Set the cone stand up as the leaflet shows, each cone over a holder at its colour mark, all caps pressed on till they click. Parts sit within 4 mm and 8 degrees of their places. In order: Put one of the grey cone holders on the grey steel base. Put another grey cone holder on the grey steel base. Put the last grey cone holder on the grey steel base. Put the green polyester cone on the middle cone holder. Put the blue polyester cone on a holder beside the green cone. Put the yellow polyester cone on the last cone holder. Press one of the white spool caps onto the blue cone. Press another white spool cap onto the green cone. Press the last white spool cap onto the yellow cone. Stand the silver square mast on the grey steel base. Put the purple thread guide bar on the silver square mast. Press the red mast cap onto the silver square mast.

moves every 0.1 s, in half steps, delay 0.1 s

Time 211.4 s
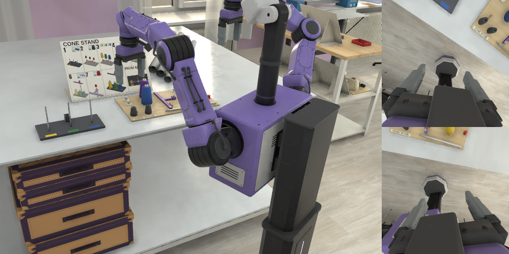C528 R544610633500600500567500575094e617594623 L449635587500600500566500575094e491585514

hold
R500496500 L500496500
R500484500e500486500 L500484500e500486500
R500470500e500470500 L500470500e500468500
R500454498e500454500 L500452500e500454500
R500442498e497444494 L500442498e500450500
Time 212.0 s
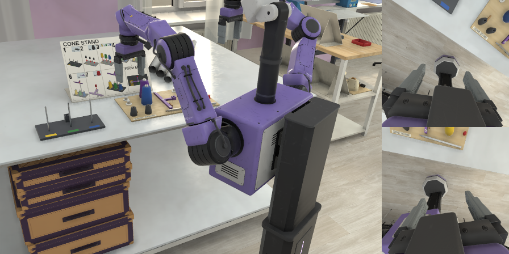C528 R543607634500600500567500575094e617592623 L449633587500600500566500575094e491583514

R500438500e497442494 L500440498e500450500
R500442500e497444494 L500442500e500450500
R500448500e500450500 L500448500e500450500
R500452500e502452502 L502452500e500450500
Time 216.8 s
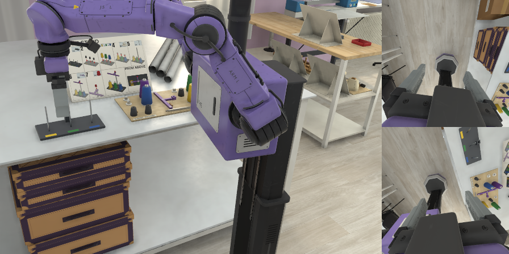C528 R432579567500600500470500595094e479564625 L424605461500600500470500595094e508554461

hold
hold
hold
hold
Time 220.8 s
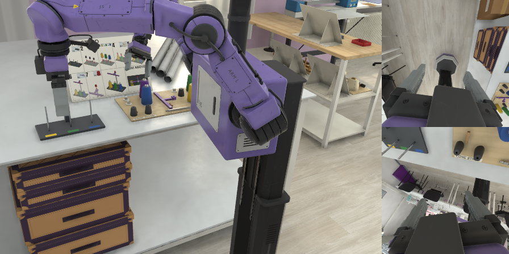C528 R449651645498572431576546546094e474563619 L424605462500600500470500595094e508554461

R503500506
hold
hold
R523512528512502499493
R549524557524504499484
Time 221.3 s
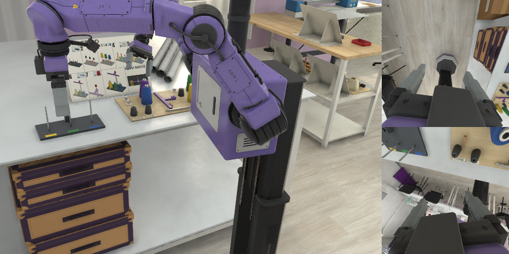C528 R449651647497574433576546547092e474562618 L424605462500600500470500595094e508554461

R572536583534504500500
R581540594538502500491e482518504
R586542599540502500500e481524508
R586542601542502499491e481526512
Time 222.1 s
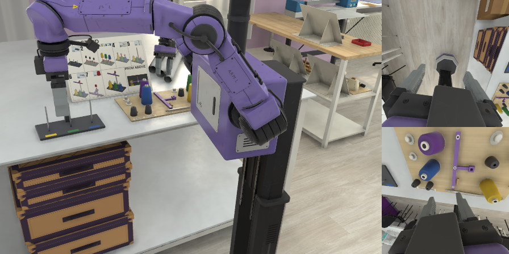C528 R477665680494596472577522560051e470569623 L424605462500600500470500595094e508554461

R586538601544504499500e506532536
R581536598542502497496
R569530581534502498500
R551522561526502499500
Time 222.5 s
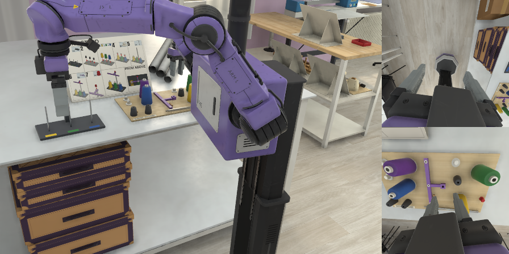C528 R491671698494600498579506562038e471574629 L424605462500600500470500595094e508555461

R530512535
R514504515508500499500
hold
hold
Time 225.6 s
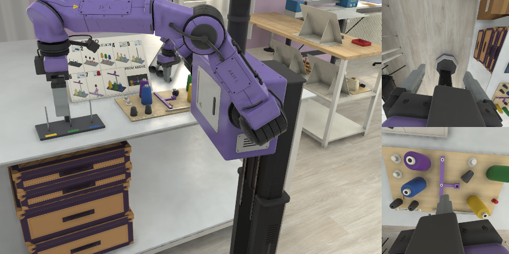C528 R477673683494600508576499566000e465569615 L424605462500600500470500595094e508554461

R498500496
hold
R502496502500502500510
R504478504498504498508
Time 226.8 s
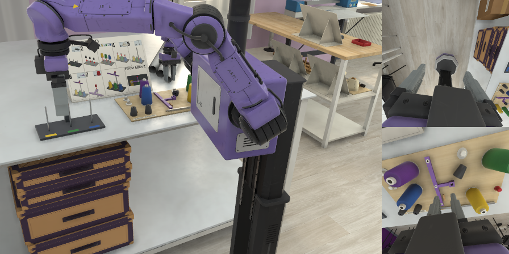C528 R482677692501599486591504541033e467577627 L424605463500600500470500595094e508554461

R524540534477536493507
R524542538477536493500
R524542538477534493506
R522540536477532493500
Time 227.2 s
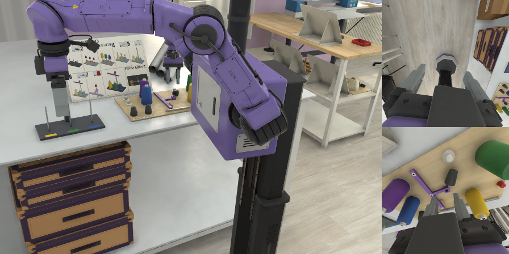C528 R486684698502596471598504519046e473588640 L424605462500600500470500595094e508554461

R519536530479530492500
R515528523483524494500
R512518515490516497500
hold
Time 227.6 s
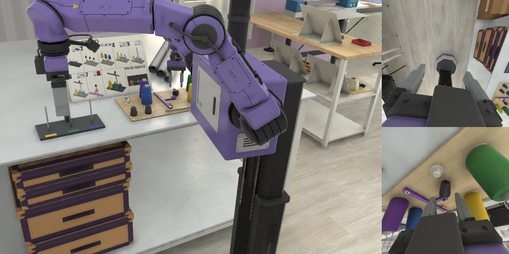C528 R490690703500591459600500501046e484602650 L424605463500600500470500595094e508554461

R502504502
hold
hold
hold
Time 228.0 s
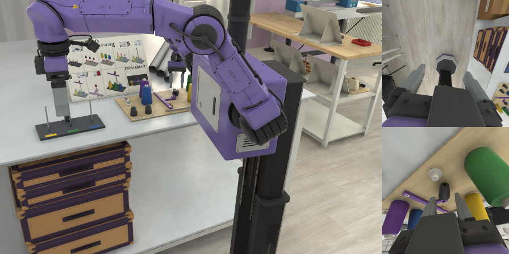C528 R490691704499591458600500499046e486605652 L424605462500600500470500595094e508554461

R500518500500502500500
R500538498
R500546498
R500540498
R500524500
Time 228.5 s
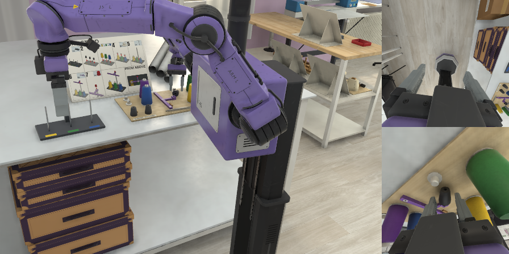C528 R490696704499590457600500498046e487608652 L424605462500600500470500595094e508554461

hold
hold
R502500500500500500460
R502500500500502500460
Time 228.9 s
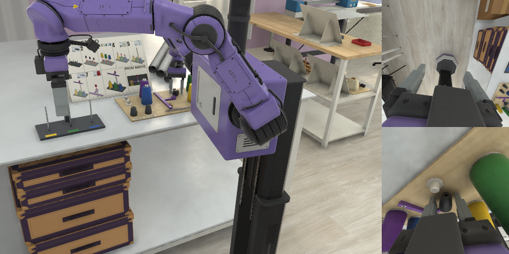C528 R490699704499591458600500498046e488610653 L424605462500600500470500595094e508554461

R500500500500502500460
hold
hold
hold
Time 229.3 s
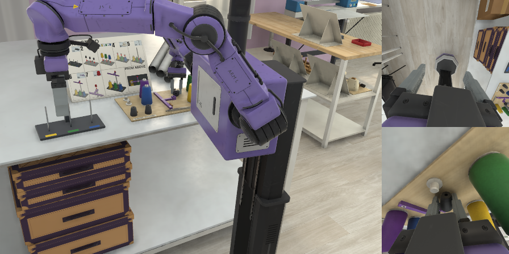C528 R490699704499591458600500497032e488610653 L424605462500600500470500595094e508554461

R500468500504496502500
R500434500509492505500
R496404496517486508500
R493396489521482512500
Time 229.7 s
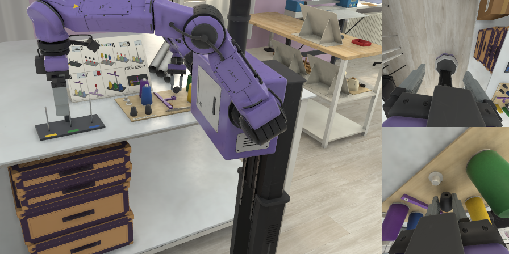C528 R490693704498592461600502501032e486605651 L424604463500600500470500595094e508554461

R485414477526478515500
R482440468528474517500
R477466460528474519500e453430437
R475482457528474519500e457440436
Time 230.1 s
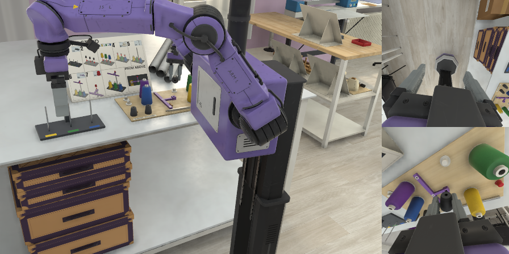C528 R487678700493597476598511516032e476588642 L424605462500600500470500595094e508554461

R473490455530474519500
R473494455530472519500
R473494453530472519500
R471494453530472519500
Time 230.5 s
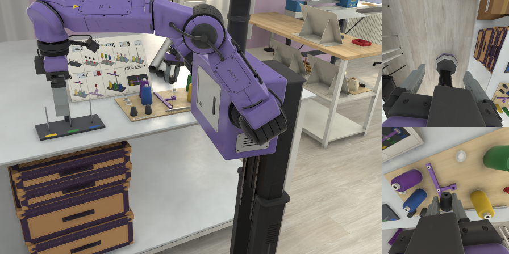C528 R482677692483598493592518535032e469577630 L424605462500600500470500595094e508554461

R471494453530474519500
R471494453530474519500
R471494453530474519500e512458460
R471494453530474519500e516462464
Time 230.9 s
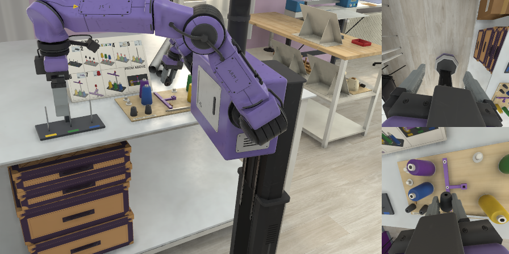C528 R477676683471595508582520553032e469568621 L424605462500600500470500595094e508554461

R470492451530472521500e519466470
R470492451530472521500e524468477
R473494453530472521500
R473500457530474519500e509490493
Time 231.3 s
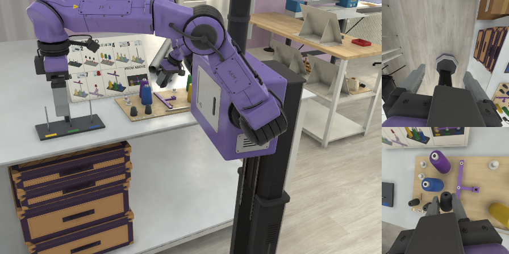C528 R472674674457588520570518570032e472562615 L424605462500600500470500595094e508555461

R475510460530474519500e495508507
R476520466530474519500e495520527
R481536474530472521500e506532558
R484550482532472521500
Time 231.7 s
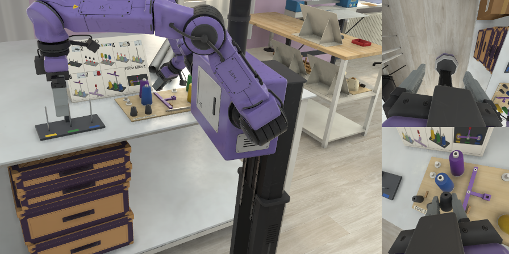C528 R467676667443577527555512583032e473562616 L424605462500600500470500595094e508554461

R491566491530474519500
R494572497530476519500
R498564500524480515500e517584583
R498548500517486510500e504570554
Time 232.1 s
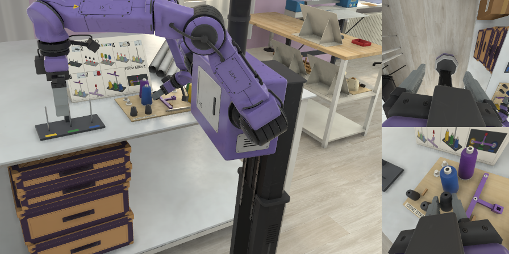C528 R465688665429564530540501592032e476573632 L424605463500600500470500595094e508555461

R500526498509492505500e497542525
hold
hold
hold
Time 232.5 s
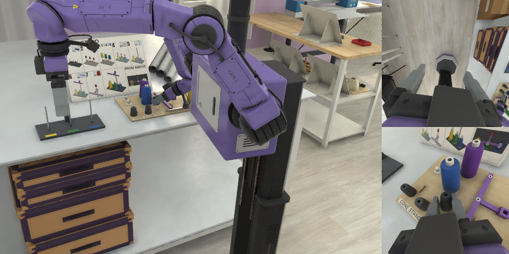C528 R465693665426560530535497593032e477582639 L424605462500600500470500595094e508554461

hold
R498506502
R498514502
R498520502502500500500
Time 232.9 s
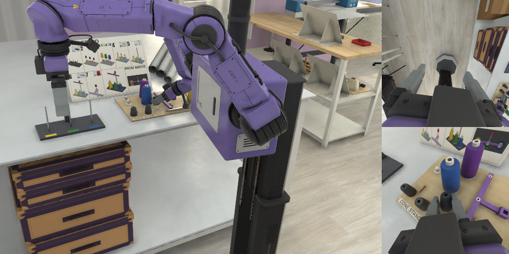C528 R465693665426560530535497593032e477582639 L424605462500600500470500595094e508555461

R500520502
R500512502
R500506502500500500514
hold
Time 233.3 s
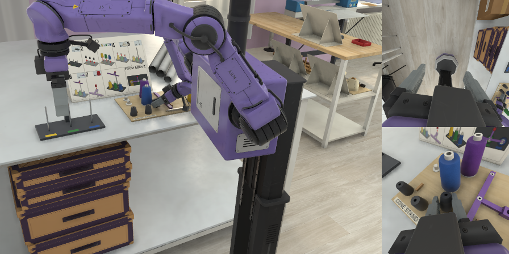C528 R465696666426559530535496593037e478585641 L424605463500600500470500595094e508555461

hold
hold
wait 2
R500474500498500496500
R500452500495500491500
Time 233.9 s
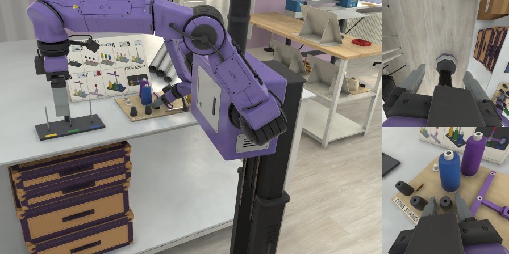C528 R465697666426559530535497593046e478585641 L424605462500600500470500595094e508555461

R500446500492500481500
R502458498487502471497
R502470498484502466500
R502476500484502462500
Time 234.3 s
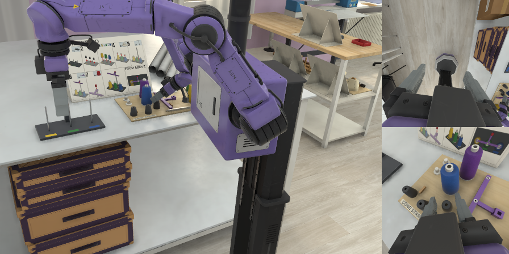C528 R465689666432568528535497593043e472575631 L424605462500600500470500595094e508555461

R504476500484500462500
R504476500484500462500
R506474499484502462500
R504474500484502462497
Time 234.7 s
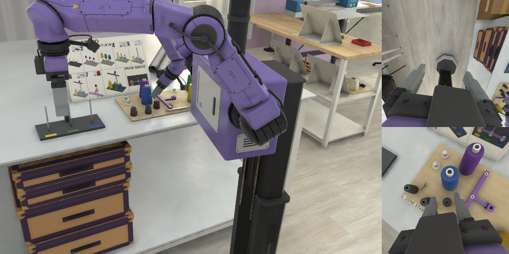C528 R466684666451585520536499593043e464569615 L424605463500600500470500595094e508555461

R504472500484502462500
R504474500482502462500
R506472499482502462500
R506472499484502464500
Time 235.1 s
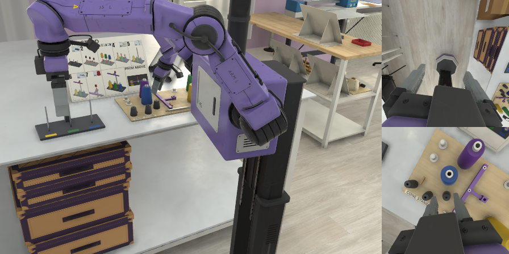C528 R466679665473596511537499593040e459569603 L424605462500600500470500595094e508555461

R506474499486502465500
R506478499487502471500
R504484500490500479500
R502490500494500487500
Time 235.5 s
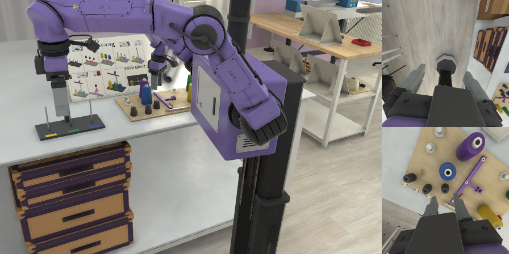C528 R467675665494600503538500593040e454572596 L424605462500600500470500595094e508555461

R500496500497500494500
hold
hold
R500528498e491516511
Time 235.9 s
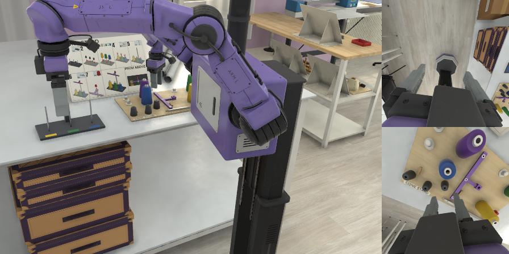C528 R467673665500600500538500593040e453574596 L424605462500600500470500595094e508555461

R500558498e487528524
R500584498e486538536
R500588500e488538540
R500576500e492534535
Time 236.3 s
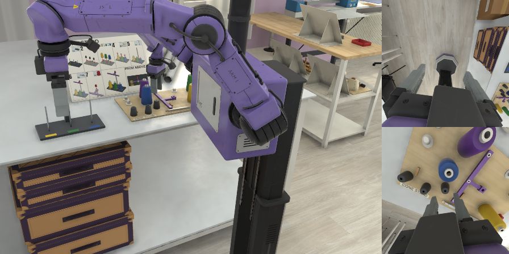C528 R468682665500600500538500593040e451578599 L424605462500600500470500595094e508554461

R502558498e495526527
R502532498e498516516
hold
hold
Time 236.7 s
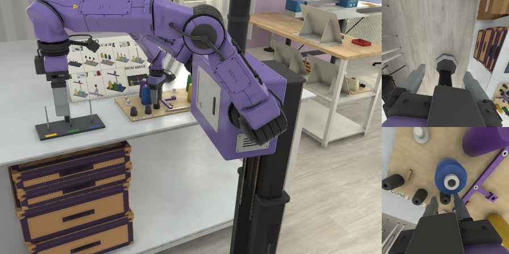C528 R468694665500600500538500593040e450583605 L424605463500600500470500595094e508554461

R500500500500500500460
hold
hold
hold
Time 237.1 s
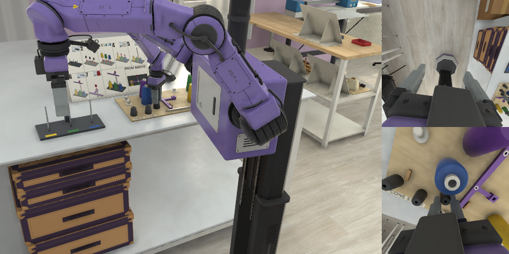C528 R468694665500600500538500593025e450583605 L424605462500600500470500595094e508554461

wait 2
R498468498
R493438495
R468422481500498500500e503464439
R441426462500496500500e501468423
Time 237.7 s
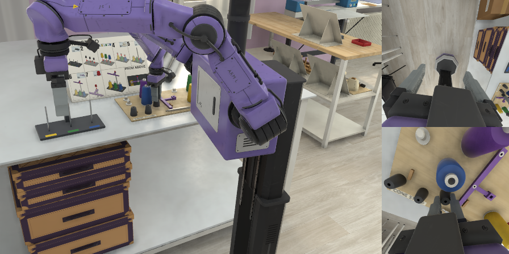C528 R467689665500600500538500593025e451580602 L424605463500600500470500595094e508554461

R416440447500494500500e500474411
R403452440498494500500e505478417
R397460439498494500500e505486421
R396462437498494500500e508490425
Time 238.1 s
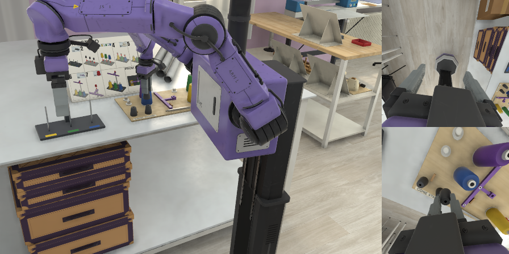C528 R454677657500600500535500594025e451575587 L424605462500600500470500595094e508554461

R396460437500494500500e510492430
R398462437500494500500e511494440
R396460437498494500500e512496448
R396462437498494500500e509500457
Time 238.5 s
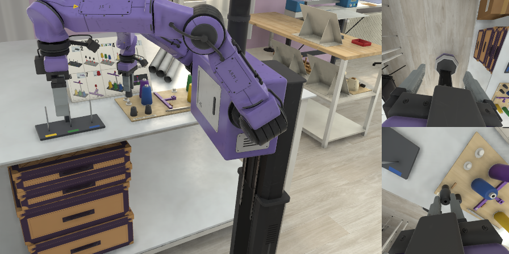C528 R435670645500600500531500595025e453574574 L424605462500600500470500595094e508554462

R396462437498494500500e508502463
R396462437500494502500e507502469
R396466437500494502500e504506477
R396470437500494502500e496510486
